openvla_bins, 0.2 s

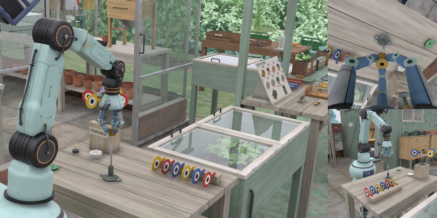R -209 81 1857, -4 96 29, -75 -22 62, 21, tips 0 -19 145, 16 8 146, -16 9 146. Base. Camera 852, 5 -96 -29

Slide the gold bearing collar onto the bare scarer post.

127 131 135 128 128 128 11 128 128 128 128 128 128 128 128 128 128 128 128
